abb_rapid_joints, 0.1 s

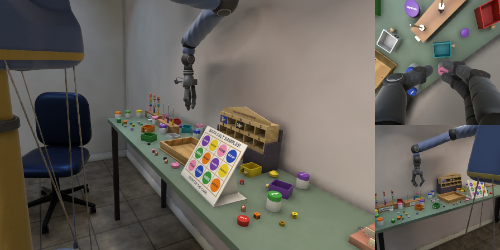R joints 85 35 -107 91 -73 -8 129, 796 -236 163, 2 -8 -100, 96 30 -1, 17, tips 0 -21 177, 15 19 178, -15 19 178. Torso joints 920. Base. Camera -453 -1041 442, 81 53 -26, 55 -83 4
MoveAbsJ [84.9,35.0,-106.9,90.8,-73.5,-8.1,128.8], vmax, fine, tool0;
g_MoveTo 17.5;
Set_thumb [0.0,-20.8,176.6];
Set_index [15.2,19.0,178.1];
Set_middle [-15.2,19.3,177.9];
Set_torso [919.5];
Set_base [0.0,0.0,0.0];

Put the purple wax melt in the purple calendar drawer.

MoveAbsJ [82.8,29.8,-104.2,83.2,-73.5,-6.1,134.7], vmax, fine, tool0;
g_MoveTo 17.6;
Set_thumb [0.0,-20.7,176.3];
Set_index [15.2,19.4,178.2];
Set_middle [-15.2,19.6,178.0];
